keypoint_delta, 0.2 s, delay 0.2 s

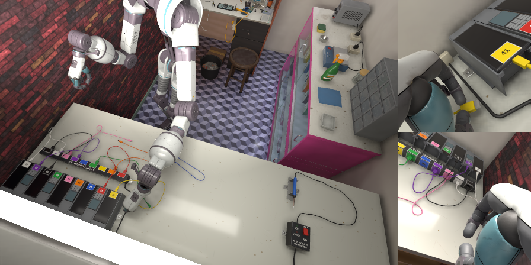R -630 903 831, 0 100 0, -46 0 -89, 2, tips 24 42 133, 27 75 135, 9 54 93. L -275 1076 195, -7 100 5, 54 0 84, 2, tips 24 -42 133, 27 -73 135, 9 -55 79. Base. Camera 1102, 4 86 50, 100 -5 0

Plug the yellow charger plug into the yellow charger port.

R500500500498501497502501505t500499500i500499499m499500500 L505481500497501496502501504t501495498i501505497m500500500
